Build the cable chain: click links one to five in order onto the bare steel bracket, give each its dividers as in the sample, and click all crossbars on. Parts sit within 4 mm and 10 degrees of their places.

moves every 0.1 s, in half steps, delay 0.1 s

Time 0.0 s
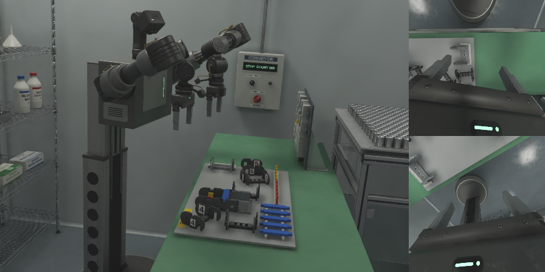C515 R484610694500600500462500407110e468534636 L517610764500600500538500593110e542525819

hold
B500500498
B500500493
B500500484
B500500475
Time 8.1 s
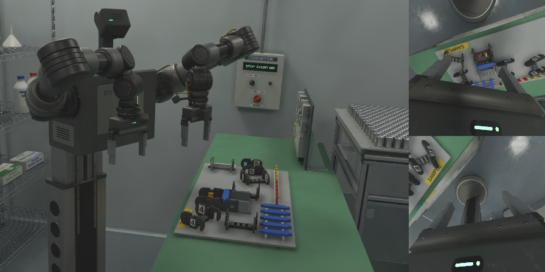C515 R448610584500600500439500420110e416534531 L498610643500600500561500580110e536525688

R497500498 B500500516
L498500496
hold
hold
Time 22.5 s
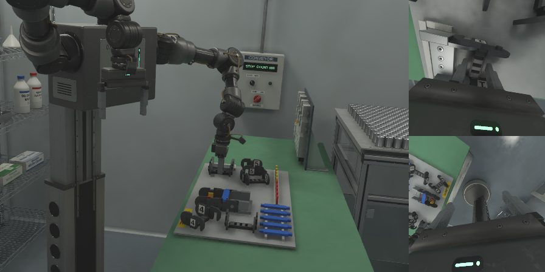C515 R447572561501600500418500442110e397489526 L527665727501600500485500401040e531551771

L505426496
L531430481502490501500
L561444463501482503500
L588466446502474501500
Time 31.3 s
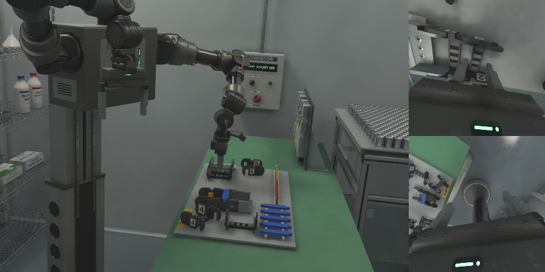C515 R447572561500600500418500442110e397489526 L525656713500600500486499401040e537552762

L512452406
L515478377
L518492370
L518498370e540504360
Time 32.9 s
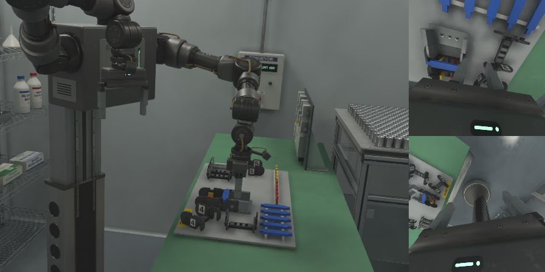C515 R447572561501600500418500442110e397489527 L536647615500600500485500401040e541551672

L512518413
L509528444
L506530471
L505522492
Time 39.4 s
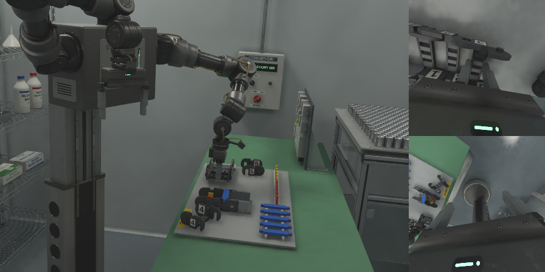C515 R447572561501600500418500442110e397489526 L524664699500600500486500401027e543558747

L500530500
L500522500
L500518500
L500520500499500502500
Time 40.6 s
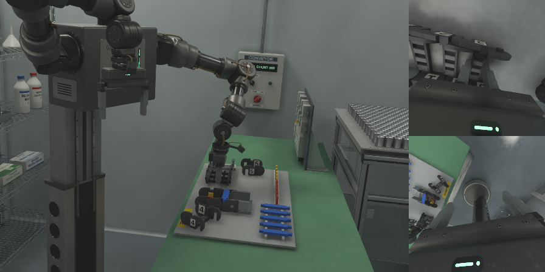C515 R447572561501600500418500442110e397489526 L524667699500600500486500401027e542561746

hold
L498498499502500501513
hold
hold
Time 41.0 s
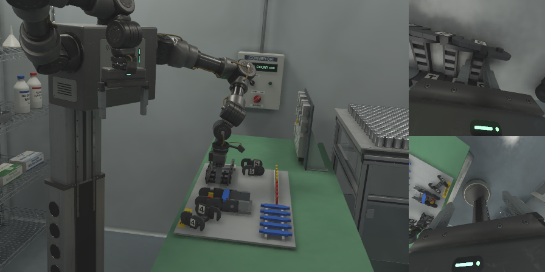C515 R447572561501600500418500442110e397489526 L524667699500600500486500401035e542561747

hold
L501496503
L501480503
L500458500
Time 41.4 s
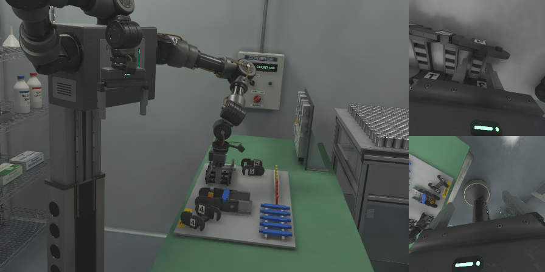C515 R447572561501600500418500442110e397489526 L524666699500600500486500401040e543561746

L499432497500504500500
L497420489500508500500
L492428453500526500500e524462454
L485448415500544500500e537476400
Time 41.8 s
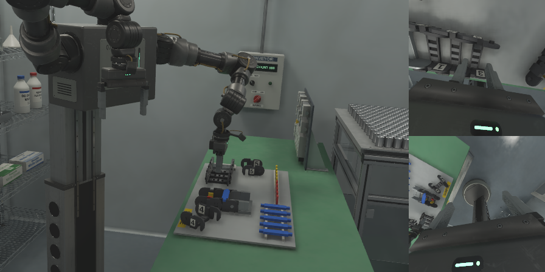C515 R447572561501600500418500442110e397489526 L523652698500600500482500402040e543554748

L481474387502560501500
L479490376502568501500
L476498372500572500500
L476500376500576500500
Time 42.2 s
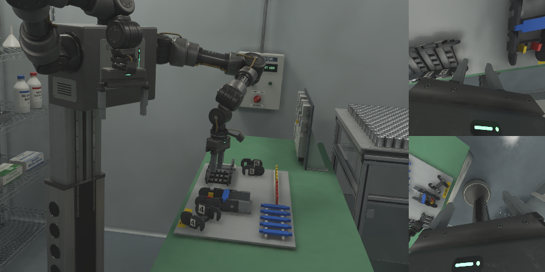C515 R447572560500600500418500442110e397489527 L519647675500600500442500418040e550552724

L475500381500580500500e495496365
L477498379500582500500
L476498376498584499500
L477500375498584499500
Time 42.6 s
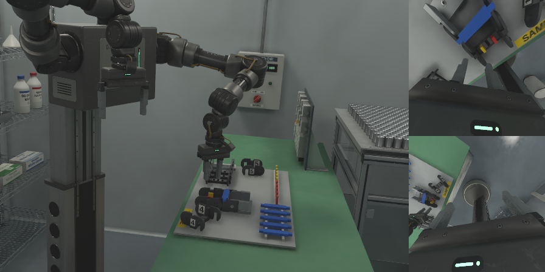C515 R447572561501600500418500442110e397489526 L514647650500600501407500462040e549552695

L477500375499582502500
L479500376499578502500
L479500383498570499500
L478502387498562499500
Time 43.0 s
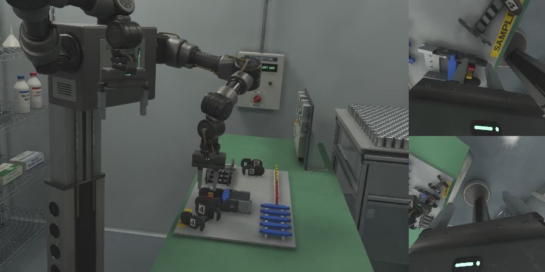C515 R447572561501600500418500442110e397489526 L509648624500600500402499519040e541551672

L481508403498552499500
L486518420498540499500
L491526447498528499500
L495528473500518500500
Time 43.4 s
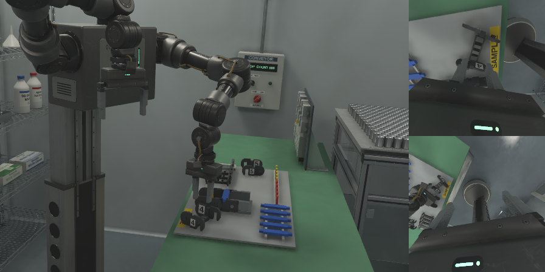C515 R447572560501600500418500442110e397489526 L506650605500600500414500551040e530551654

L500520493
hold
hold
hold
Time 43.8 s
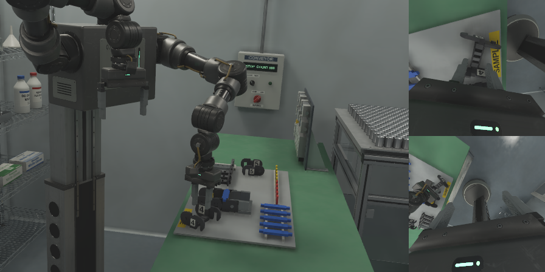C515 R447572561501600500418500442110e397489526 L505653604500600501417500556040e527553651

L498516499
L498536499
L500552500
L502556501
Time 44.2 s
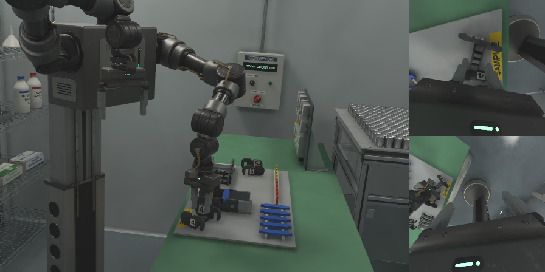C515 R447572561501600500418500442110e397489526 L505658603500600501417500555040e526556651

L500550500
L499536502
L498516499
L500506500
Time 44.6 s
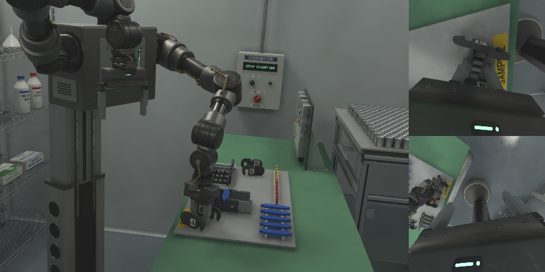C515 R447572561501600500418500442110e397489526 L505667603500600500417500555040e523563650

L500500500
hold
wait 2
L499500502500500500460
hold
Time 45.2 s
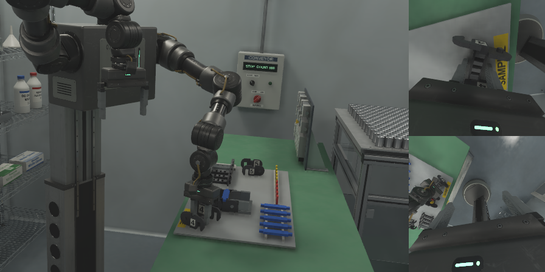C515 R447572561501600500418500442110e397489526 L505667603500600500417500555040e523563650

L500500500
hold
hold
hold
L500488500
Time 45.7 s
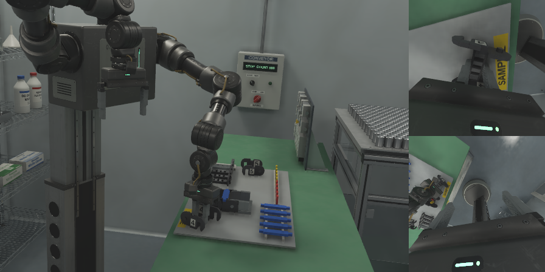C515 R447572561501600500418500442110e397489526 L505667603500600500417500555027e523563650

L500468500
L502440501e518452502
L501416503499498502500
L503414525499482502500
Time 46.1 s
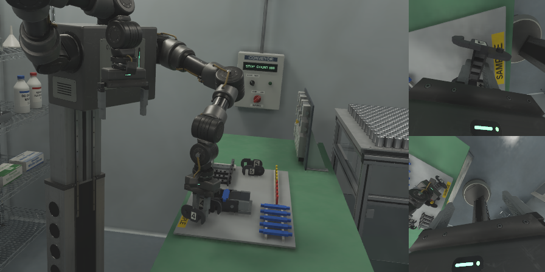C515 R447572561501600500418500442110e397489526 L505659603500600500417500555027e525559650

L512432567500458500500
L521458603502436501500
L525482622502422501500
L527496630502412501500
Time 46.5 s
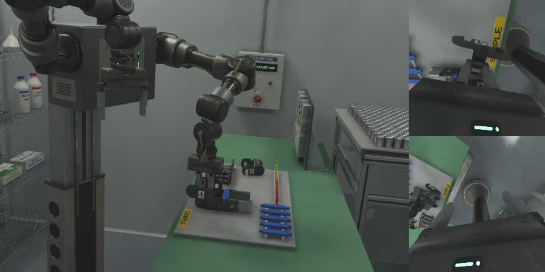C515 R447572560501600500418501442110e397489526 L508647618500600499403500525027e535550661

L524502631502408501500
L524500628500404500500e542510618
L523500625500402500500e533506620
L524500628502402501500e527500626
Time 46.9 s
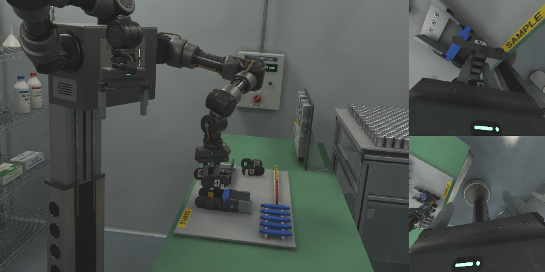C515 R447572561501600500418500442110e397489526 L514647644500600499408500461027e546553685

L524500628502404501500
L523502625502410501500
L522504623502418501500
L520512607502432501500
